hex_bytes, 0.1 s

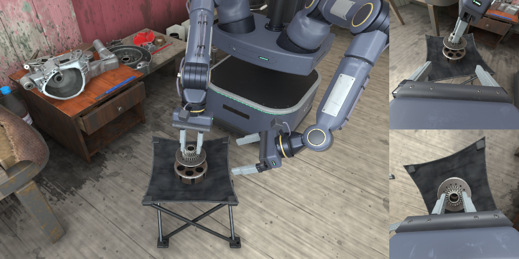R -9 628 602, -6 96 -27, -98 0 22, 38. L 133 625 568, -85 50 19, 21 0 98, 110. Camera 773, 0 68 74, 100 0 0

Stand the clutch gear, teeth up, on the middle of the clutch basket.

7E4803864800800800BD3800800800800800800000
